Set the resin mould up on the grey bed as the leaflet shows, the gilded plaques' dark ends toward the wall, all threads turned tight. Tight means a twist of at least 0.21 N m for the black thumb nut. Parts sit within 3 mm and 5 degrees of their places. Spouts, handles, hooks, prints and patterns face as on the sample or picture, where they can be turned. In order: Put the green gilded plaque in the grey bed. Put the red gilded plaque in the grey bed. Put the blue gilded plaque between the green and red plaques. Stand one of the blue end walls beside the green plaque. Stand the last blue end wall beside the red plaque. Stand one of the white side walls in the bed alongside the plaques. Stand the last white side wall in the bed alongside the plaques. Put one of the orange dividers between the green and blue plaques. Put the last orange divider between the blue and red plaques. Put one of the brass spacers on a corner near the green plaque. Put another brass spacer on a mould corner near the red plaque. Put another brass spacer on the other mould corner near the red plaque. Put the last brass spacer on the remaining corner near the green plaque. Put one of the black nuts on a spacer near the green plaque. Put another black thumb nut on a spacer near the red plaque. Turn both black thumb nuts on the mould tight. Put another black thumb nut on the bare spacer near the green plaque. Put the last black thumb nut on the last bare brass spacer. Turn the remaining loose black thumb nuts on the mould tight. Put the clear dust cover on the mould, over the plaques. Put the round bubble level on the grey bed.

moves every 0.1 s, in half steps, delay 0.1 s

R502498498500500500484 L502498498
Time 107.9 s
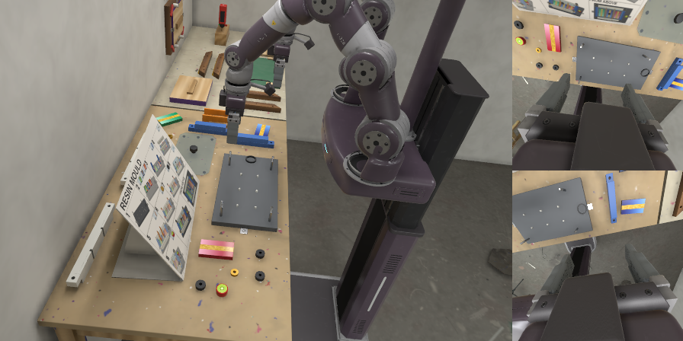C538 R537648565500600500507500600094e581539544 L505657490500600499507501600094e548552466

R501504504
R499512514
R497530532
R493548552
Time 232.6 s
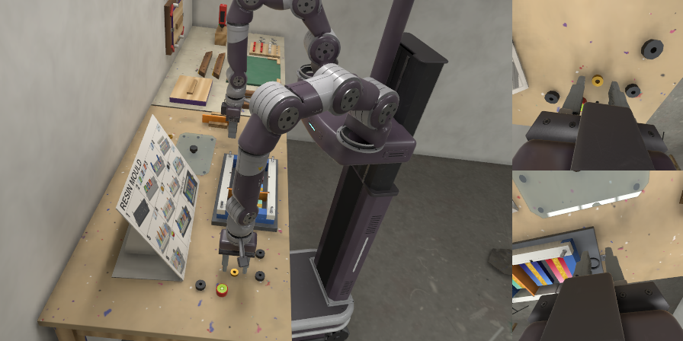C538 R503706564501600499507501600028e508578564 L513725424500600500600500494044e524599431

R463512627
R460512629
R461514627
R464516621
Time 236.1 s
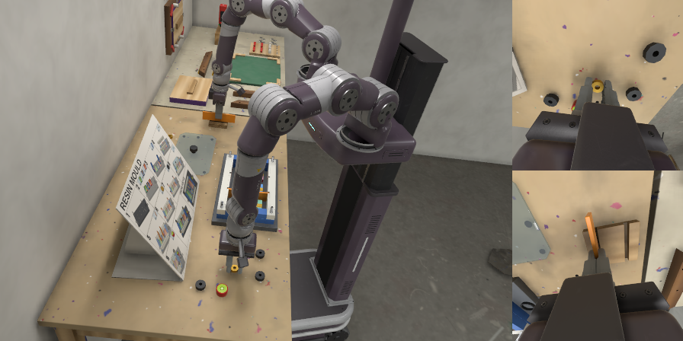C538 R488720615499600500506500600005e506595605 L513726426500600500600500496021e524600433

R529440412 L476446591500472500500
R534450391 L471446604500470500500
R538460379 L470448612502468498500
R539466375 L471450615502468498500
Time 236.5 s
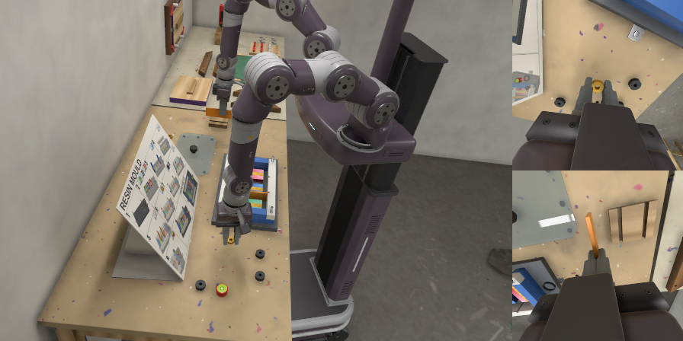C538 R494707598499600500506500600005e507581593 L508715444499600500599501515021e519589448

R539468375e495466399 L474456613500470500500e498478555
R537470375 L479470598500474500500
R536472373 L485486581500478500500
R541482374 L492500556502484500500
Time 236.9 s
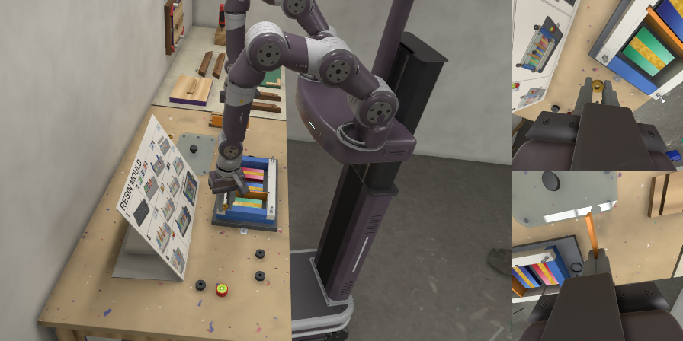C538 R502701572499600501506499600005e506573571 L502706467500600499593500537021e518581468

R544488372 L497506534502490500500
R544496372 L499506516
R547504375 L501502504
R547514377
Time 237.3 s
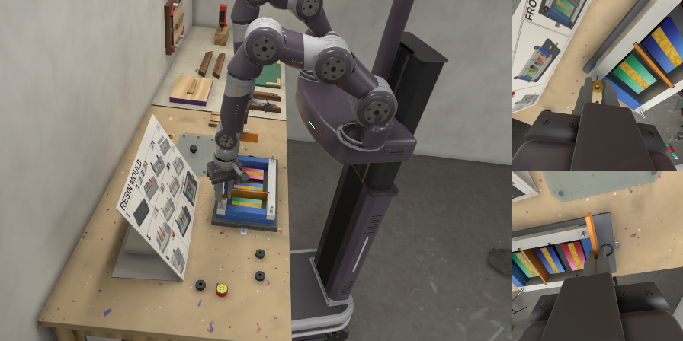C538 R510698544499600501506499600005e512570544 L501707475500600500590500545021e517582475

R545522385
R536534409
R524542436
R513538466
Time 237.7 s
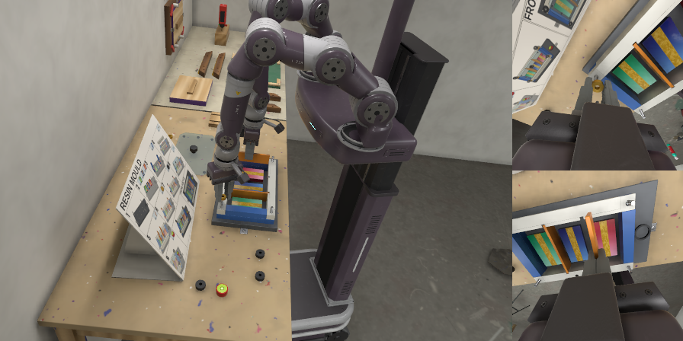C538 R520703521499600501506499600005e522575521 L501707475500600500590500544021e517582475

R504530489
R500518500
hold
R504500501500502500500
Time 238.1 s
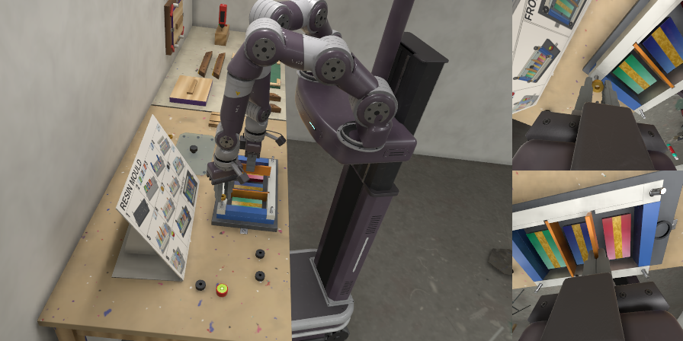C538 R521710516500600500505500600005e522582517 L501707475500600500590500544021e517582475

hold
hold
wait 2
R502498502 L502498502
hold
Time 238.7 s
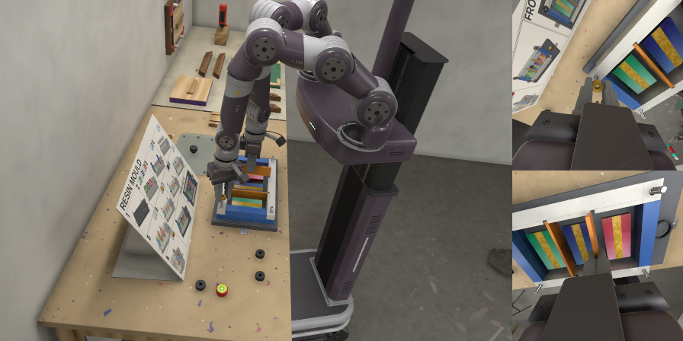C538 R521710516500600500506500600005e522582516 L501707476500600500590500544021e517582475

R502500502
hold
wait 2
R502500502500498500500
R503502507
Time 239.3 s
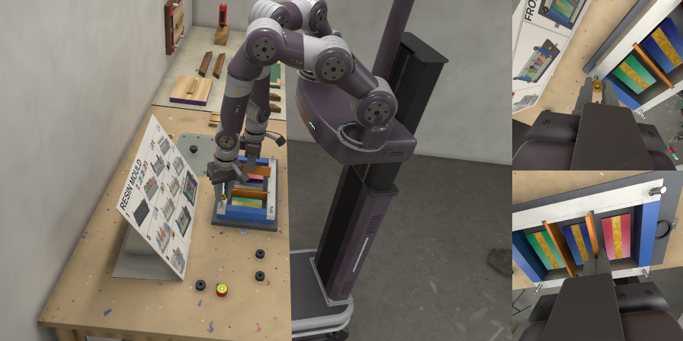C538 R521710517500600500506500600005e522582517 L501707476500600500590500544021e517582475

R503504507
R502506502 L502498502
R502508500
R502506500
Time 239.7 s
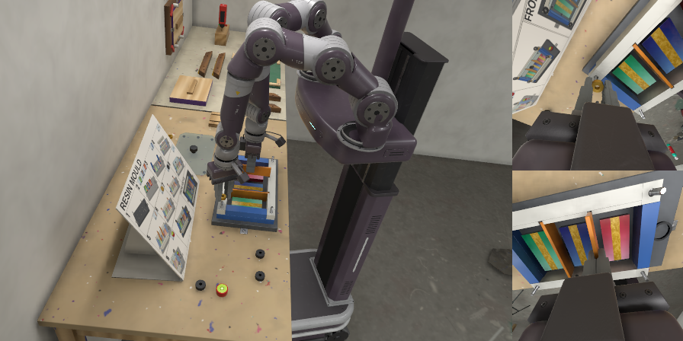C538 R521712517500600500505500600005e521583517 L501707476500600500590500544021e517582475

R502506500
R502508500
R502510500
R500508502 L502498500
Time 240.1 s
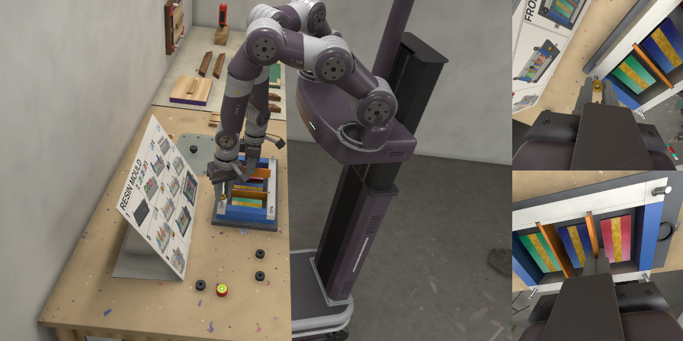C538 R521714517500600500505500600005e521585516 L501707476500600500590500544021e517582475

R500508502
R502510500
R504510501
R502510500
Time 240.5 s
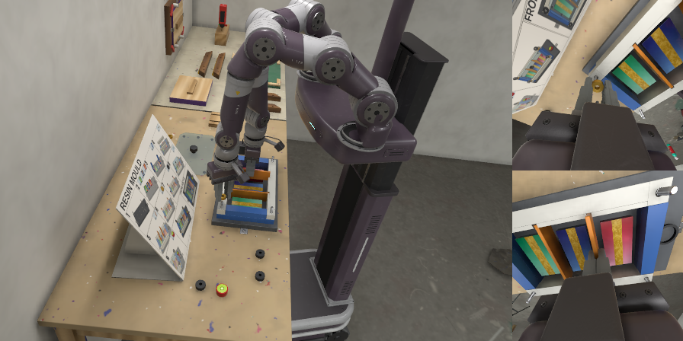C538 R521716517500600500505500600005e520588516 L501707476500600500590500544021e517582475

R502510500
R502510500
R502508500
R502508500
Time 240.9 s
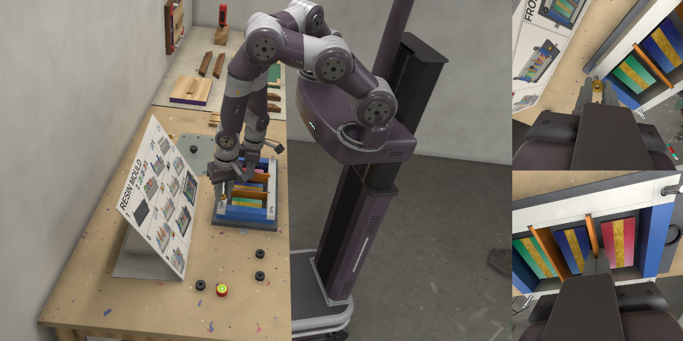C538 R521719517500600500505500600005e520590515 L501707476500600500590500544021e517582475

R502510502
R502510502
R500510500
R500510500
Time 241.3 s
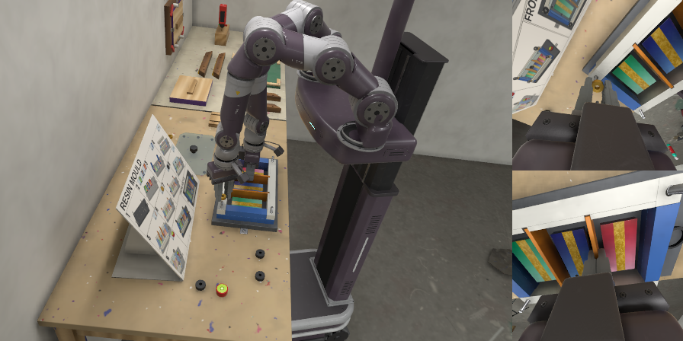C538 R521721517500600500505500600005e519593515 L501707476500600500590500544021e517582475

R502506500
hold
R502498500
hold
hold
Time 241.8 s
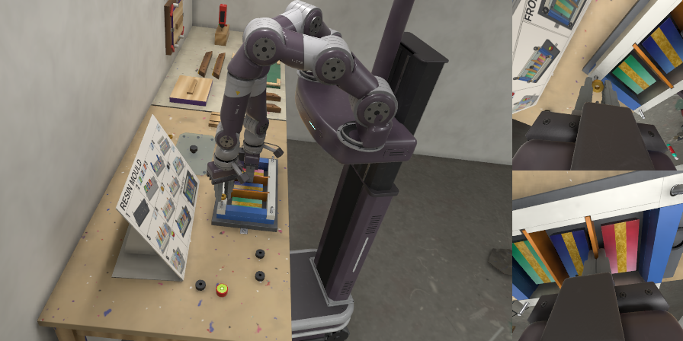C538 R521722517500600500505500600005e519594514 L501707476500600500590500544021e517582475

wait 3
R502498500500500500513
hold
hold
R502490502
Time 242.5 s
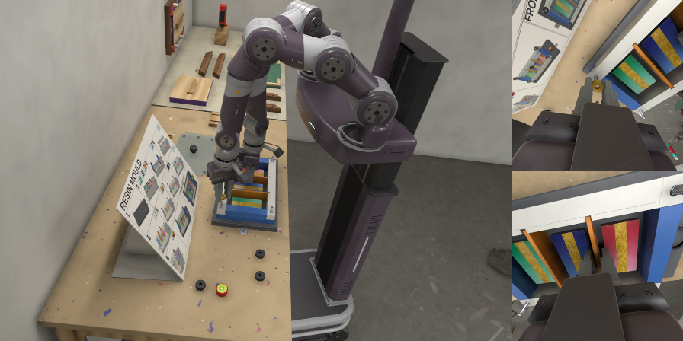C538 R521722517500600500505500600018e519594514 L501707476500600500590500544021e517582475

R502478502
R496460507
R487444514500504500500
R463436531500508500500
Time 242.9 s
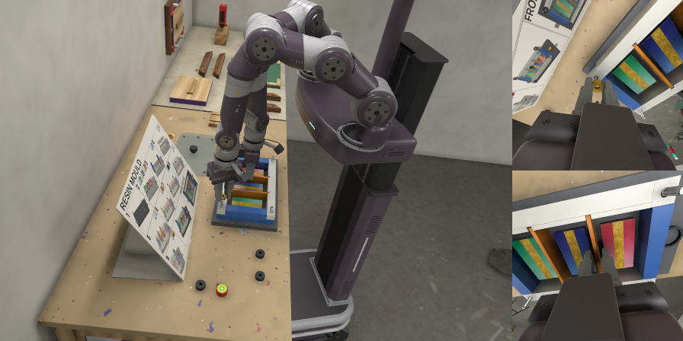C538 R521717518500600500505500600018e519589516 L501707476500600500590500544021e517582475

R436436552502510500526
R421452565502510498500
R415474570500510498500e444478578 Le502500500
R423490565500508500500
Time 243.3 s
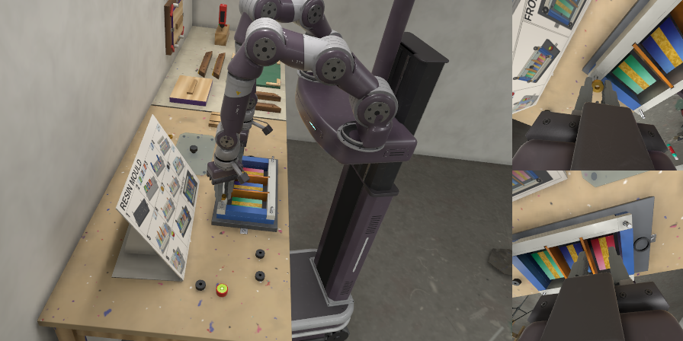C538 R508705527500600500512500599044e513577530 L501707476500600500590500544021e517582475

R446500550500506502500
R466504536500504502500
R473504529500504500500
R471504529502504500500
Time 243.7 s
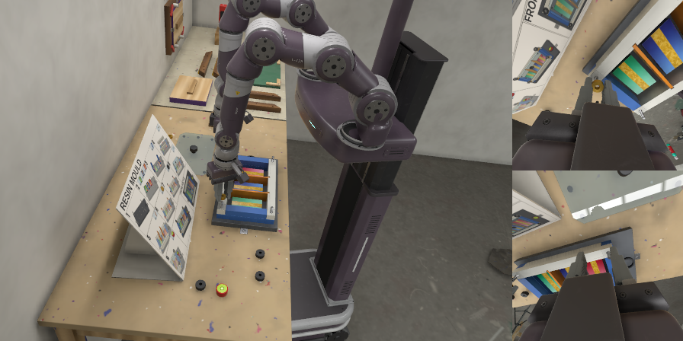C538 R495704538500600500517500599044e505577542 L501707476500600500590500544021e518582475

R469504528
R469504528502502500500
R448508544500506502500
R424516570500508500500
